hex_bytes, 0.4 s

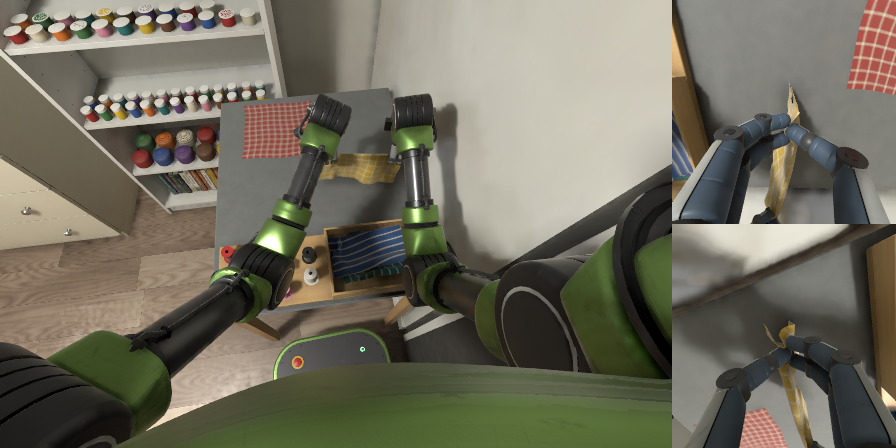R 169 684 552, 0 100 1, -13 1 -99, 0, tips 0 -1 143, 12 10 145, -12 11 146. L -20 677 538, 0 100 1, -9 -1 100, 0, tips 0 11 141, 12 -2 142, -12 1 144. Base. Camera 808, 0 90 44, 100 0 0

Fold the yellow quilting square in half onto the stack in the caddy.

89796B7798778427F7FFF8008008008008008008008008007C662E7BE7B380D778FFF800800800800800800800800800800800800
